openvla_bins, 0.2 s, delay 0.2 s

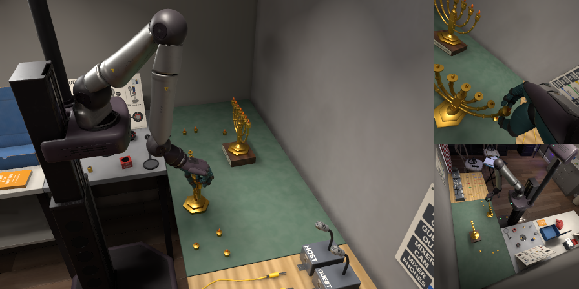R -63 139 1202, 6 81 58, 97 -19 16, 21, tips 15 27 124, 23 63 125, 6 63 125, -10 43 56, -22 41 51. Base. Camera 1024, 0 -82 -58

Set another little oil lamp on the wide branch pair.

128 128 128 128 128 128 96 128 128 128 128 128 128 128 127 128 128 128 128 129 127 130 128 128 128
